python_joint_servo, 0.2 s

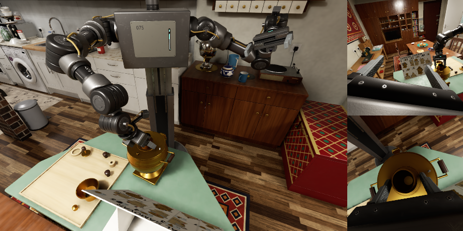R joints 91 7 -117 67 -57 42 -164, 527 -42 211, -40 33 -86, 64 77 0, 76. L joints 0 62 51 134 -64 10 -105, 445 398 556, 80 -58 -15, -59 -72 -37, 110. Torso joints 876. Base. Camera 1013 57 713, -80 3 -60, 5 100 -1
right.servo_j([1.588, 0.116, -2.047, 1.161, -0.994, 0.728, -2.864])
right.gripper.move(0.076)
left.servo_j([0.005, 1.076, 0.885, 2.343, -1.109, 0.178, -1.840])
left.gripper.move(0.110)
torso.move(0.876)
base.move(0.000, 0.000, 0.000)

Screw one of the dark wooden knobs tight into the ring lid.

right.servo_j([1.589, 0.119, -2.045, 1.165, -0.994, 0.725, -2.862])
left.servo_j([0.005, 1.076, 0.887, 2.344, -1.109, 0.179, -1.838])
